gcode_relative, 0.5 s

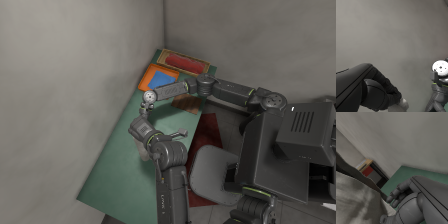R 553 75 1000, -66 69 -29, 75 61 -25, 22, tips 13 22 104, 18 57 105, 3 56 105, -10 56 102, -23 58 91. L 523 78 1227, 31 -15 -94, -85 41 -34, 0, tips 12 -36 104, 19 -38 104, 5 -42 106, -11 -39 103, -24 -40 92. Base. Camera 371 216 1783, 14 -37 -92, -94 -35 -1

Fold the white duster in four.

T1 G91 G1 X-2.7 Y-0.7 Z-0.4 A-0.4 B-0.4 C0.5 S9.0
T1 M100 (thumb) 0.2 4.0 0.1
T1 M100 (index) 0.0 -6.4 0.1
T1 M100 (middle) 0.0 -8.1 0.2
T1 M100 (ring) 0.0 -9.4 0.1
T1 M100 (little) 0.0 -7.1 0.1
